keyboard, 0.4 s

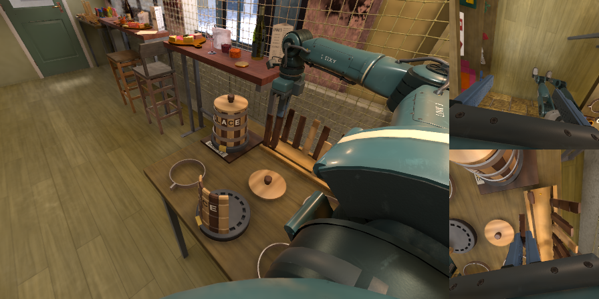R 191 346 583, 0 100 1, 70 -1 71, 7. L -535 128 -114, 0 100 0, 73 0 68, 110. Base. Head -43 41. Camera 1425, 0 66 75, 100 0 0

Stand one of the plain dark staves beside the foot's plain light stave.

R> a55 f1 s91 q24 x7
